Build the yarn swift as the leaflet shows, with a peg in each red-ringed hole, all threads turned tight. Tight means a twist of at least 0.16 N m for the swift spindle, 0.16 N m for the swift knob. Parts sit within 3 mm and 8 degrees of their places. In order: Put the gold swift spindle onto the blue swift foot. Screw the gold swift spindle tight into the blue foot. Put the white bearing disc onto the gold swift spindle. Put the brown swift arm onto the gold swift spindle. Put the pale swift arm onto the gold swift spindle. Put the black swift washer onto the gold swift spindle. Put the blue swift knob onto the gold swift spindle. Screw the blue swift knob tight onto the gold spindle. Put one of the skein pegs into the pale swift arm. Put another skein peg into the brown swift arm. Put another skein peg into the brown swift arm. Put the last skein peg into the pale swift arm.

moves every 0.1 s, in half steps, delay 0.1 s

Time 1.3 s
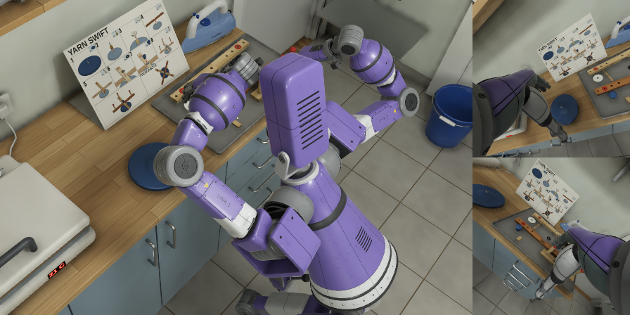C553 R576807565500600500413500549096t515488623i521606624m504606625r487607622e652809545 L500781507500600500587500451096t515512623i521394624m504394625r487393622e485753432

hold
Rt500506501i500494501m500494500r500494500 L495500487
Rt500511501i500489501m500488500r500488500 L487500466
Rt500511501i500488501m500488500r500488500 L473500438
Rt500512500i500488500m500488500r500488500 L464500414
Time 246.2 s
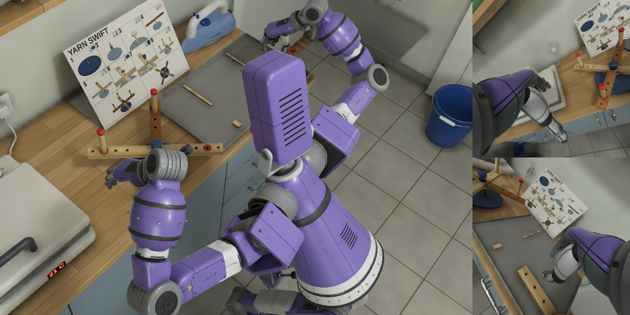C553 R554810598499600499403499524021t515522624i515572625m507544574r490540566e629804561 L459781433500600500587500451096t515512623i521394624m504394625r487393622e476784365

R564508592
R563514594503502499500
R561524589
R550542575
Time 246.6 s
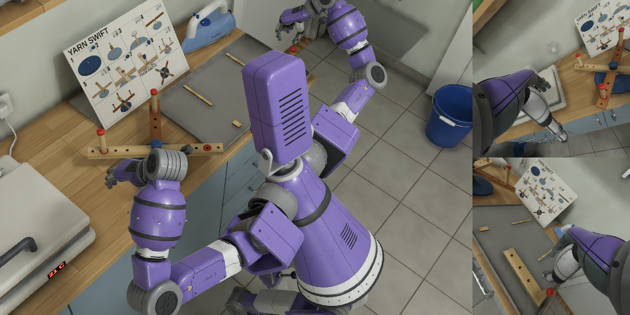C553 R566812615499600499403499525021t515522624i515572625m507544574r490540566e626802563 L459781433500600500587500451096t515512623i521394624m504394625r487393622e476784365

R535556553501502498500
R517556530
R506548511
R500528500
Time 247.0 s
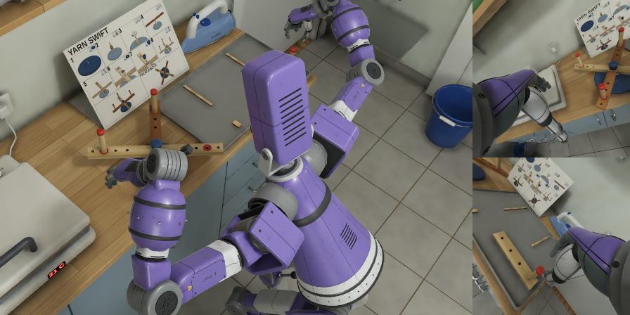C553 R576822630500600499403500526021t515522624i515572625m507544574r490540566e625802564 L459781433500600500587500451096t515512623i521394624m504394625r487393622e476784365

hold
hold
hold
hold
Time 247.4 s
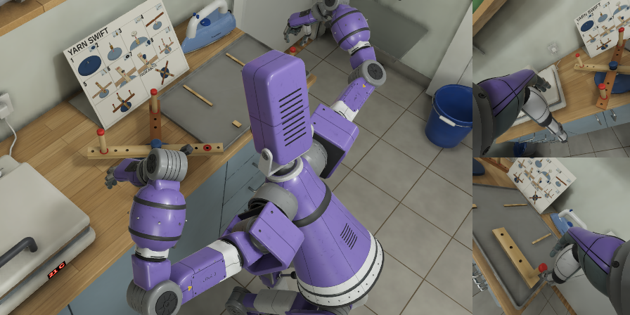C553 R576826630500600500403500526021t515522624i515572625m507544574r490540566e626802563 L459781433500600500587500451096t515512623i521394624m504394625r487393622e476784365

hold
R499520502
R498538504e505510498
R498544504
R499538502
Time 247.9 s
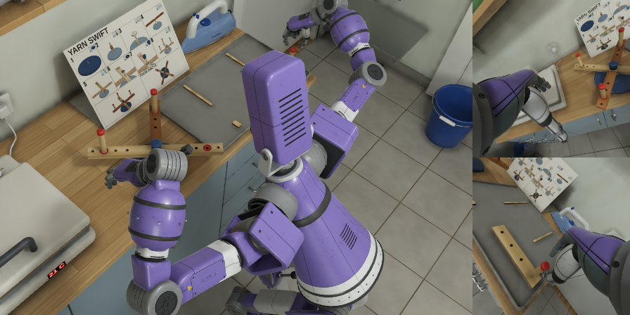C553 R575831630500600500403500526021t515522624i515572625m507544574r490540566e627803563 L459782433500600500587500451096t515512623i521394624m504394625r487393622e476784365

R500520500
hold
R500502500
hold
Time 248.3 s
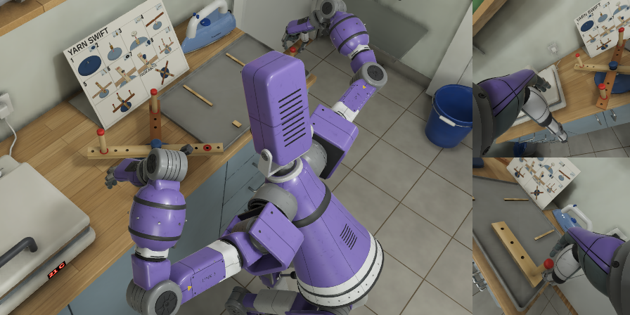C553 R575835630500600500403500526021t515522624i515572625m507544574r490540566e627804562 L459781433500600500587500451096t515512623i521394624m504394625r487393622e476784366

R500500500
hold
hold
hold
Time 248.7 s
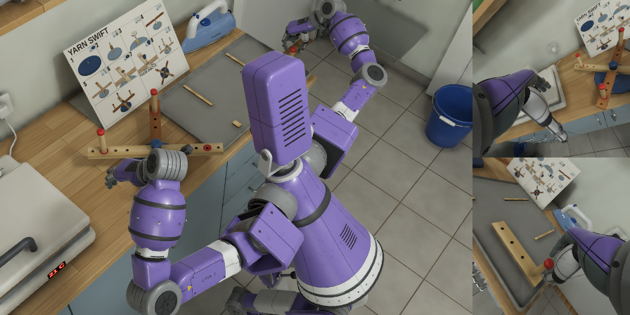C553 R575835630500600500403500526021t515522624i515572625m507544574r490540566e628804562 L459781433500600500587500451096t515512623i521394624m504394625r487393622e476784366

Rt500504500i500495500
hold
Rt500504500i500495500
Rt500503500i500495500
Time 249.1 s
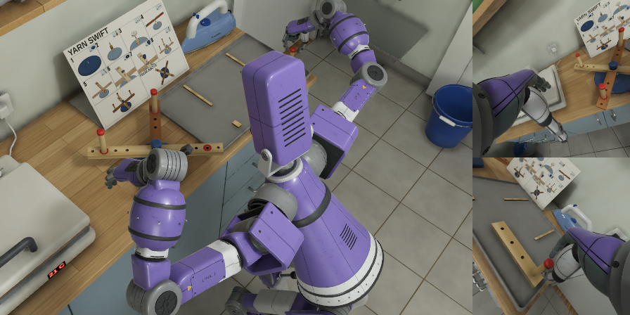C553 R575835630500600500403500526016t515525624i515568625m507544574r490540566e628804562 L459781433500600500587500451096t515512623i521394624m504394625r487393622e476784366

Rt500503500i500495500
Rt500503500i500494500
Rt500504500i500494500
Rt500501500i500496500
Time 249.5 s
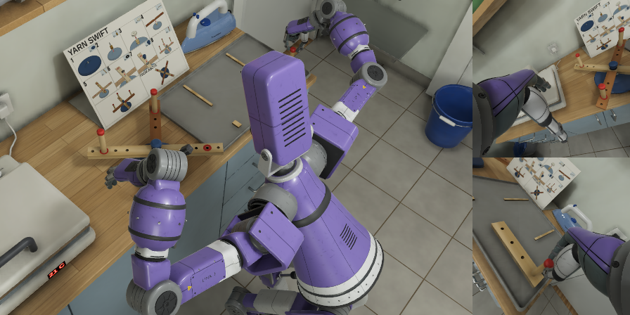C553 R575835630500600500403500526010t515528624i515563626m507544574r490540566e628804562 L459781433500600500587500451096t515512623i521394624m504394625r487393622e476784366

Rt500504499i501495498
Rt501509498i502491497m500500497r500500497
Rt501514496i502488495
Rm500500497r500500497
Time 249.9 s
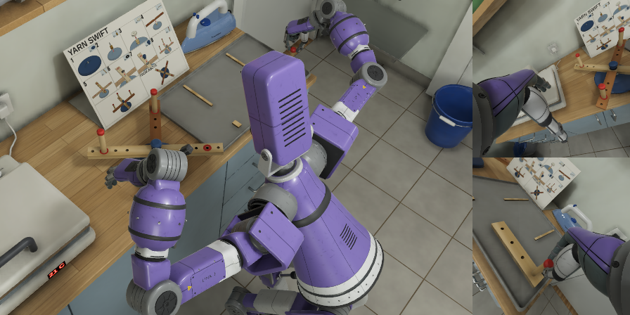C553 R575835630500600500403500526009t515528624i516561625m507544572r490540564e628804562 L459781433500600500587500451096t515512623i521394624m504394625r487393622e476784366

Rt501514496i502488496m500500497r500500497
Rt501513497m500500497
Rm500500497r500500497
hold
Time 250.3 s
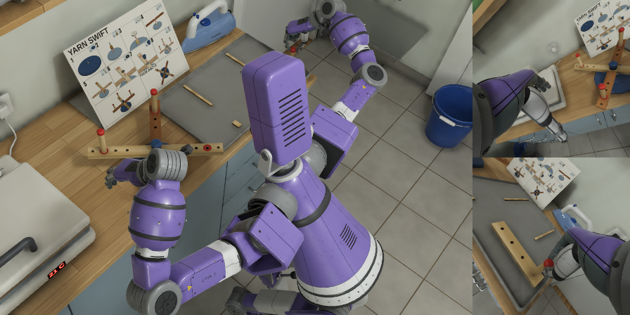C553 R575835630500600500403500526008t515530624i516561625m507544568r490540560e628804562 L459781433500600500587500451096t515512623i521394624m504394625r487393622e476784366

Ri501487496m500500497r500501497
hold
Rm500500497r500501498
hold
Ri502487496m500501498r500501499
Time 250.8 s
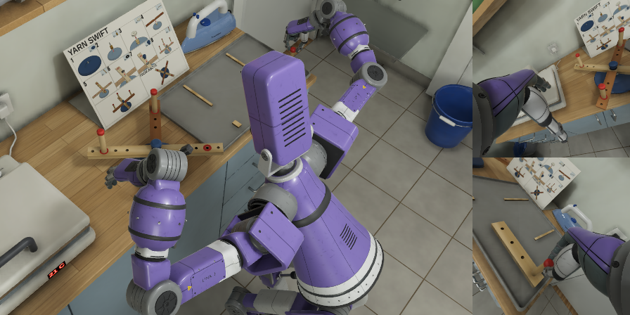C553 R575835630500600500403500526008t515530624i515561625m507544565r490541557e628804562 L459781433500600500587500451096t515512623i521394624m504394625r487393622e476784366

R500488500e500486500 Le505492494
R500466500
R494444493500496500500
R486434478500492500500
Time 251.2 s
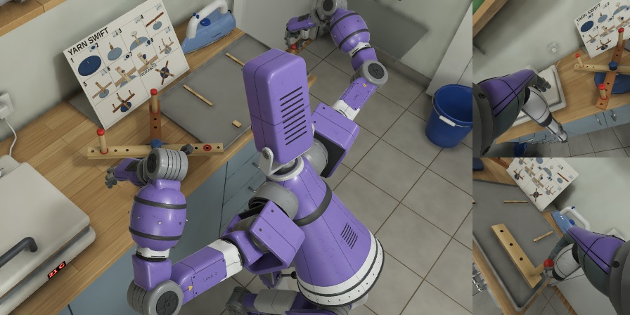C553 R575830630500600500403500526009t515529624i515561625m507545563r490542556e627802562 L459781433500600500587500451096t515512623i521394624m504394625r487393622e477783365

R470432454500484500500
R455448429500478500500
R445464414500472500500
R441478407500470500500
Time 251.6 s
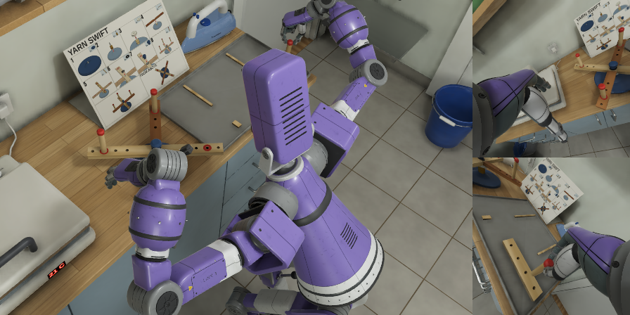C553 R568818619500600501401500513009t515529624i515561625m507545563r490542556e627801563 L459781433500600500587500451096t515512623i521394624m504394625r487393622e477783365

R442484406497470501500
R441488403497470501500e501506503
R441490403497468501500
R438488404497468501500
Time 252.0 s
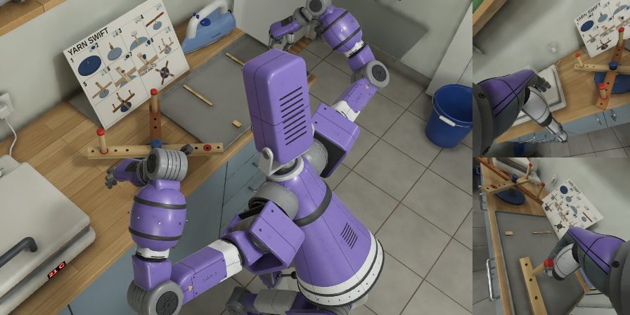C553 R556814599500600501400500492009t515529624i515561625m507545563r490542556e628801562 L459781433500600500587500451096t515512623i521394624m504394625r487393622e477783365

R438488404498468499500
R439488402498468499500
R440490405497470501500
R440488405497470501500
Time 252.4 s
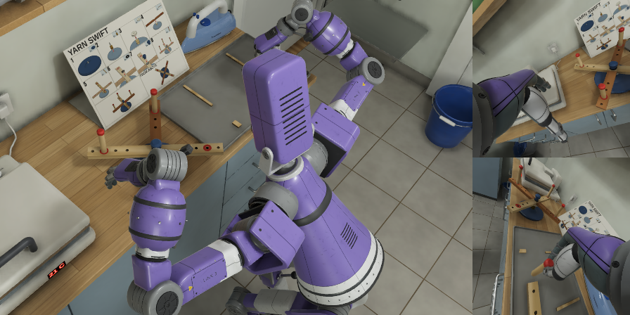C553 R543812579501600501405501469009t515529624i515561625m507545563r490542556e624800564 L459781433500600500587500451096t515512623i521394624m504394625r487393622e477783365

R438488404499470502500
R440488405499470502500
R440488405497470501500
R441488407498470499500
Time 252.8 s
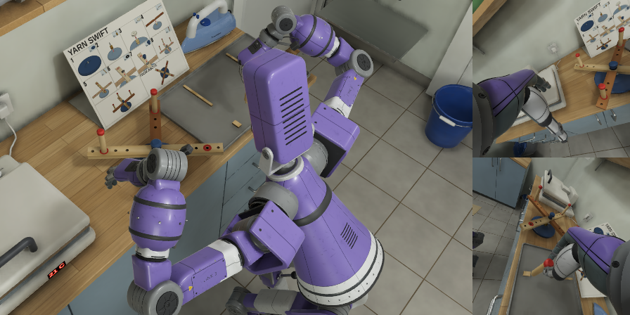C553 R531810559500600501414500450009t515529624i515561625m507545563r490542556e615798569 L459781433500600500587500451096t515512623i521394624m504394625r487393622e477783365

R440488405500468500500e421476524
R440488405499468502500
R440488405497470501500
R440490405497470501500
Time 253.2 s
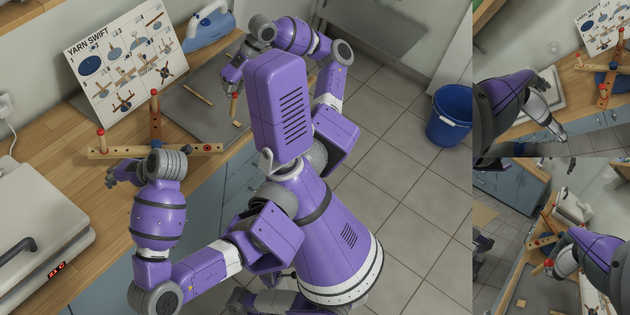C553 R518807539500600500427500431009t515529624i515561625m507545563r490542556e599793575 L459781433500600500587500451096t515512623i521394624m504394625r487393622e477783365

R440490405499470502500e395472503
R441490407499470502500e397468495
R449496418500474500500
R464508440500482500500
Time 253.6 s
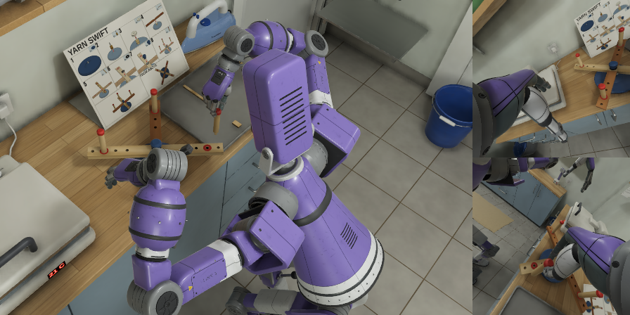C553 R506805520500600500444500417009t515529624i515561625m507545563r490542556e577787576 L459781433500600500587500451096t515512623i521394624m504394625r487393622e477783365

R477520463497488501500
R490528484
R497524497
R500512500
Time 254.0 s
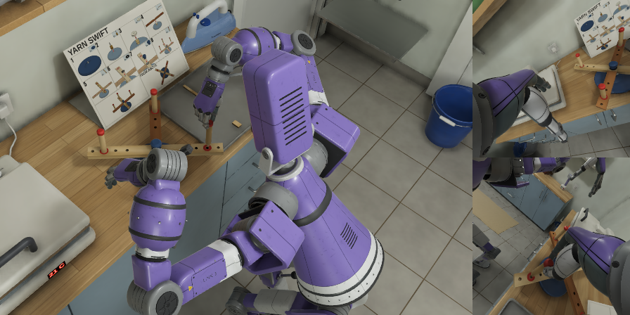C553 R502809513500600499450500413009t515529624i515561625m507545563r490542556e567787575 L459781433500600500587500451096t515512623i521394624m504394625r487393622e477783365

hold
hold
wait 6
R501502503
R500506504
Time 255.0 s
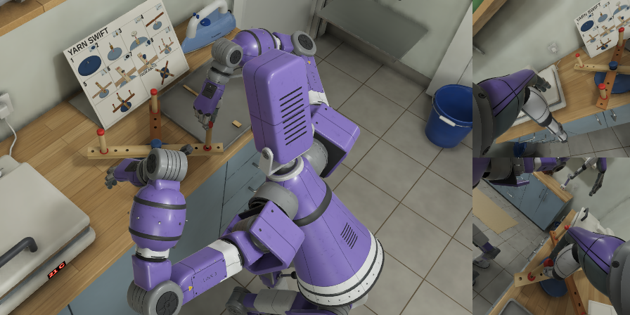C553 R502810513500600499450499413009t515529624i515561625m507545563r490542556e568788575 L459781433500600500587500451096t515512623i521394624m504394625r487393622e477783365

R499510506
R498510505
R498510504
R500510500
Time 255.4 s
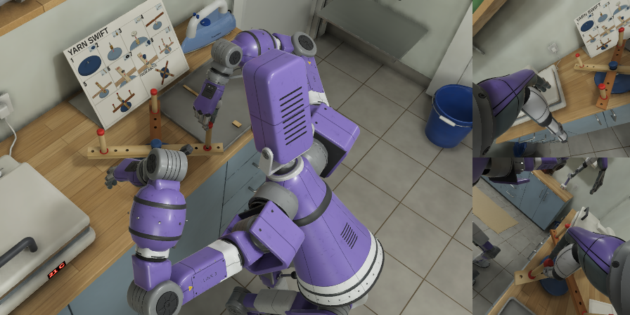C553 R501812514500600499450499413009t515529624i515561625m507545563r490542556e568789575 L459781433500600500587500451096t515512623i521394624m504394625r487393622e477783365

R500512500
R500512500
R500512500
R500512500
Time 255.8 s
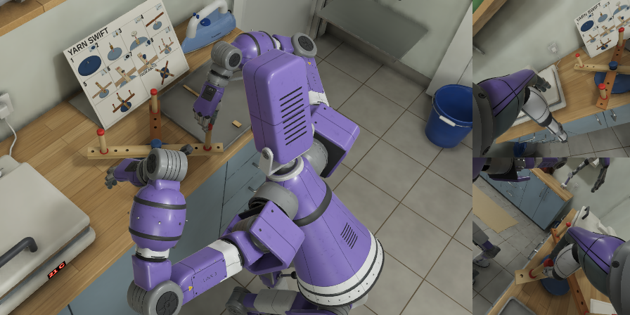C553 R501814514500600499450499413009t515529624i515561625m507545563r490542556e569790575 L459781433500600500587500451096t515512623i521394624m504394625r487393622e477783365

R500510500
R500508500
R500506500
hold
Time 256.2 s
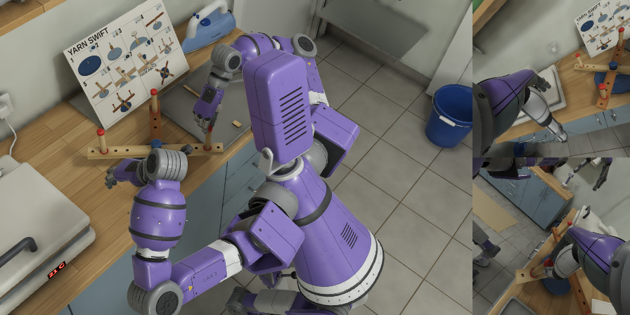C553 R501816514500600499450499413009t515529624i515561625m507545563r490542556e569791576 L459781433500600500587500451096t515512623i521394624m504394625r487393622e477783365

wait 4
Rt500507498i501494498
Rt501500500i500499500
Rt500499500i500501500
Rt500498500i500501500
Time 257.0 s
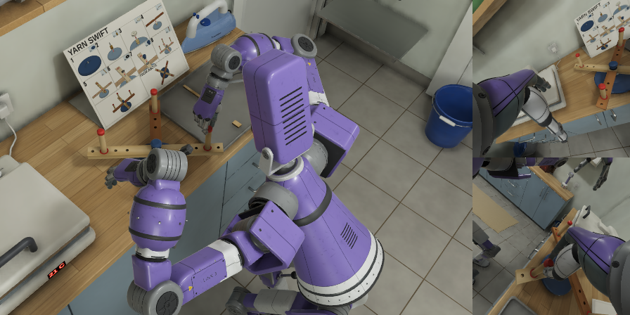C553 R501817514500600499450499413010t516528624i515562626m507545563r490542556e569792576 L459781433500600500587500451096t515512623i521394624m504394625r487393622e477783365

Rt500498500i500502500
Rt500497500i500503500
Rt500493500i500509500m500498503r500499504
Rt500495500m500499504r500499505
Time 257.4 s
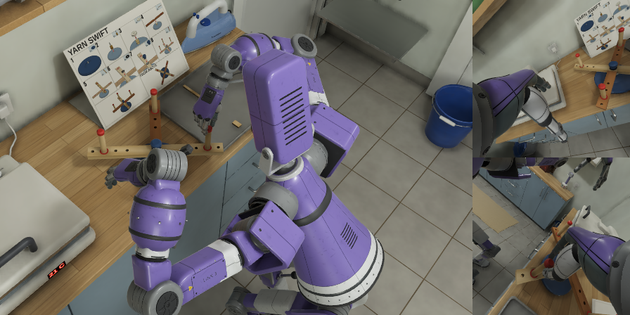C553 R501817514500600499450499413015t515525624i515565626m507545563r490542556e569792576 L459781433500600500587500451096t515512623i521394624m504394625r487393622e477783365

Rm500498507r500499505
Rm499500506r500499505
Rm499500506r500499504
Rr500500503
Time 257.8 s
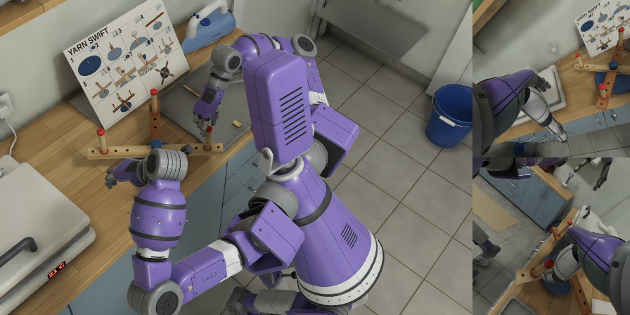C553 R501817514500600499450499413021t515521624i515572626m507543570r490541563e569792576 L459781433500600500587500451096t515512623i521394624m504394625r487393622e477783365

Rr500500502
hold
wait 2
R500490500m500500501
R500470500
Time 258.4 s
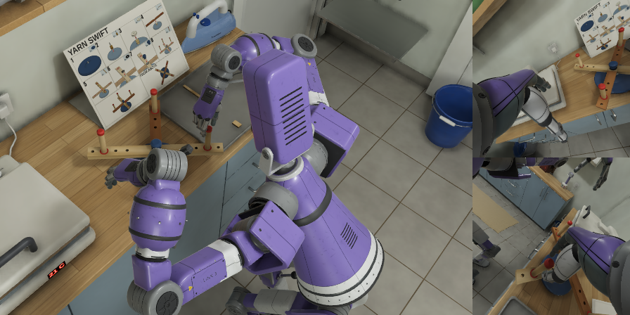C553 R501817514500600499450499413022t515521624i515573626m506543573r490540566e569792576 L459781433500600500587500451096t515512623i521394624m504394625r487393622e477783365

R503450508e498472495
R508436521
R518438543
R529456568
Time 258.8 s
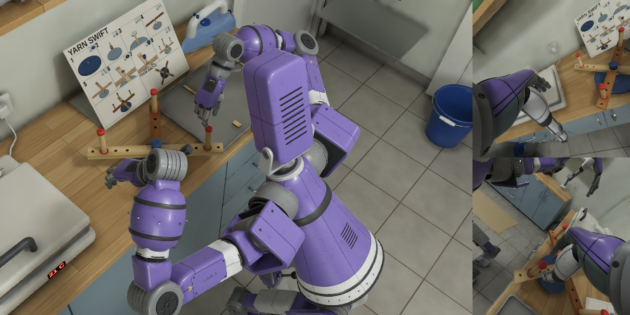C553 R503806517500600499450499413022t515521624i515573626m506543574r490540566e569787575 L459781433500600500587500451096t515512623i521394624m504394625r487393622e477783365

R536474586
R537484593
R538488592
R536490586e539502500
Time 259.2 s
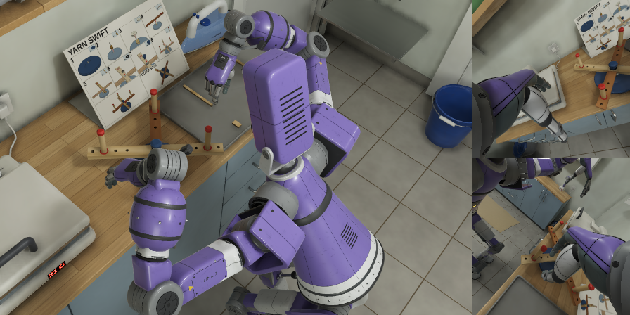C553 R509800533500600499450499413022t515521624i515573626m506543574r490540566e578789576 L459781433500600500587500451096t515512623i521394624m504394625r487393622e477783364

R533490578
R526492564
R515496540
R505498518
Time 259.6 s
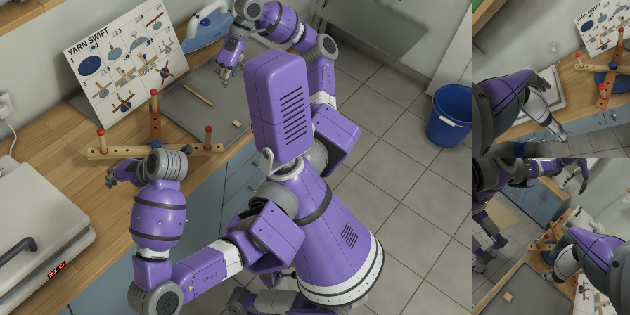C553 R516798549500600499450499413022t515521624i515573626m506543574r490540566e586790576 L459781433500600500587500451096t515512623i521394624m504394625r487393622e477783364

hold
hold
hold
hold
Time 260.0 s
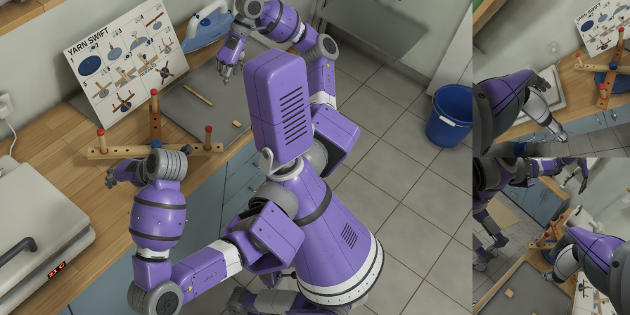C553 R516798551500600499450499413022t515521624i515573626m506543574r490540566e586790576 L459781433500600500587500451096t515512623i521394624m504394625r487393622e477783365

hold
hold
hold
hold
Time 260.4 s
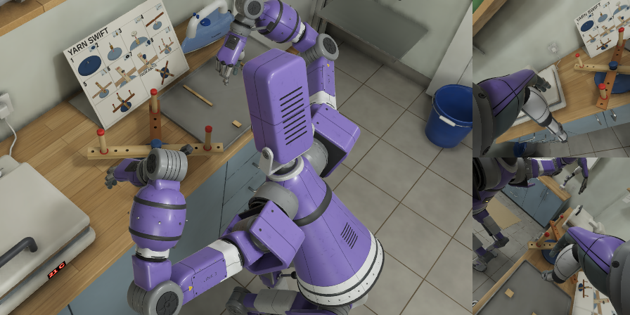C553 R516798551500600499450499413022t515521624i515573626m506543574r490540566e586790576 L459781433500600500587500451096t515512623i521394624m504394625r487393622e477783365

hold
hold
hold
hold
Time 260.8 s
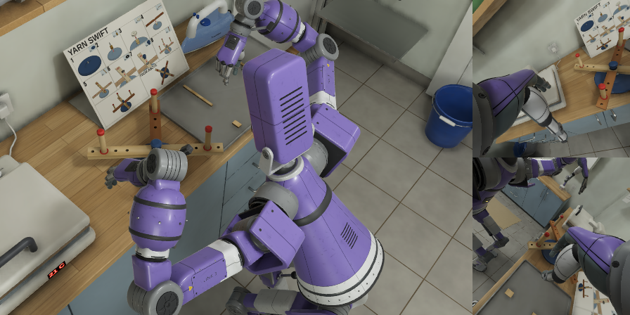C553 R516798551500600499450499413022t515521624i515573626m506543574r490540566e586790576 L459781433500600500587500451096t515512623i521394624m504394625r487393622e477783365

done
